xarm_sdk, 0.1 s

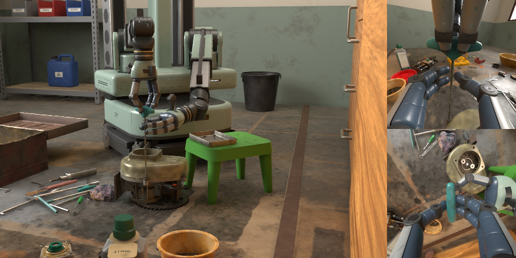R 634 -357 341, 0 0 -100, -34 94 0, 11, tips 0 -15 145, 12 13 146, -12 13 146. L 632 -353 277, 34 -93 -11, -94 -34 0, 7, tips 0 13 145, 12 -11 146, -12 -11 147. Camera 1989 -900 585, -87 45 -21, 46 89 0
right.set_servo_cartesian([633.6, -357.4, 340.9, -179.9, 0.2, -159.9])
right.set_gripper_position(71)
right.move_thumb(0.0, -14.7, 144.9)
right.move_index(11.5, 13.2, 146.4)
right.move_middle(-11.5, 12.7, 146.2)
left.set_servo_cartesian([631.6, -352.8, 277.0, -179.7, -83.9, -70.3])
left.set_gripper_position(46)
left.move_thumb(0.0, 12.8, 145.0)
left.move_index(11.5, -11.1, 146.4)
left.move_middle(-11.5, -11.2, 146.7)

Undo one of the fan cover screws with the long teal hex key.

right.set_servo_cartesian([634.1, -357.4, 340.7, -179.9, 0.3, -159.9])
right.set_gripper_position(0)
right.move_thumb(0.0, 5.7, 135.2)
right.move_index(11.5, -2.9, 139.3)
right.move_middle(-11.5, -2.3, 139.9)
left.set_gripper_position(34)
left.move_thumb(0.0, 10.8, 145.0)
left.move_index(11.5, -9.2, 146.3)
left.move_middle(-11.5, -8.8, 146.6)
